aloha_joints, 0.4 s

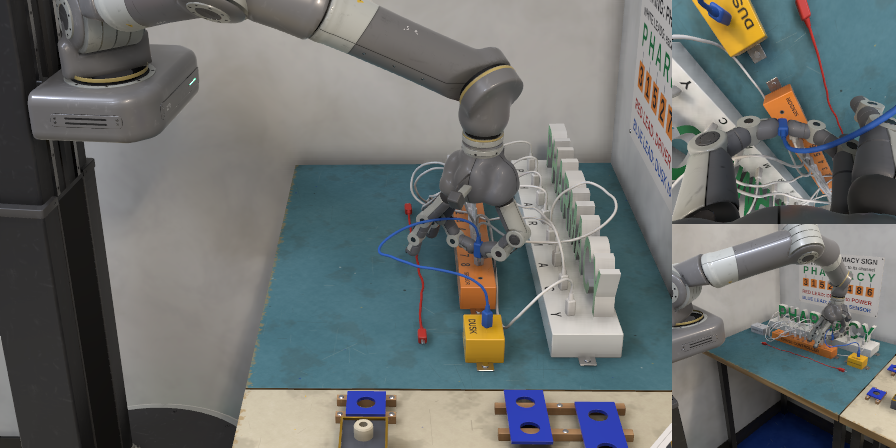R joints 47 69 57 84 142 -71 63, 669 -114 892, -2 8 -100, -93 37 5, 6, tips 0 -17 158, 30 95 176, 0 12 159, -30 95 176. Torso joints 838. Base. Camera 751 -1593 1660, -18 88 -44, 98 19 -3
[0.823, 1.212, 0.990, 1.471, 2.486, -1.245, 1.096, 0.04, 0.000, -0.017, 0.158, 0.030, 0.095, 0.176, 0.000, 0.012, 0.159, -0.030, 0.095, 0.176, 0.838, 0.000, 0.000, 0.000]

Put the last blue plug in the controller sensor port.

[0.789, 1.237, 0.968, 1.459, 2.464, -1.215, 1.115, 0.00, 0.000, -0.001, 0.148, 0.030, 0.095, 0.176, 0.000, -0.013, 0.142, -0.030, 0.096, 0.176, 0.838, 0.000, 0.000, 0.000]
